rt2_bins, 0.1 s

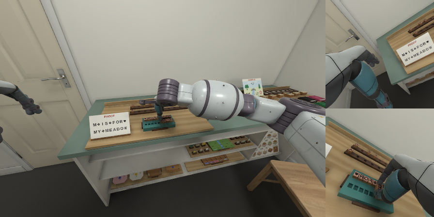R 767 -144 892, 16 -2 -99, 97 -16 16, 5, tips 22 39 153, 24 75 155, 9 55 79. L 636 333 1045, 0 0 -100, -100 0 0, 119, tips 22 14 152, 30 -130 154, 6 -130 154. Base. Head -16 31. Camera 265 -24 1251, 82 -23 -52, -27 -96 0

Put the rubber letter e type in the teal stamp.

0 127 129 126 128 128 128 255 128 128 128 128 128 128 128 128 128 128 128 128 128 128 128 0 128 128 128 128 128 128 128 128 128 128 128 128 128 128
